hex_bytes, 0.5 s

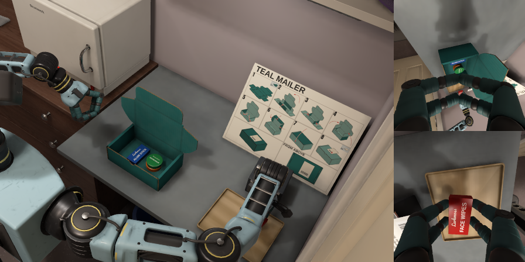R 276 1070 632, 1 100 1, -66 1 -75, 34, tips 19 -23 131, 19 27 131, -19 25 131, -19 -26 131. L -236 971 919, 63 77 -9, 53 -34 78, 0, tips 19 6 108, 19 -7 109, -19 -7 109, -19 6 108. Base. Camera 1139, 7 74 67, 100 -9 0

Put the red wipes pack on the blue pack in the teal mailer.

2CA9976DD803809E05D23800800800800800800800800800800800800800800800800800800FFF800800800800800800800800800800800800800800800
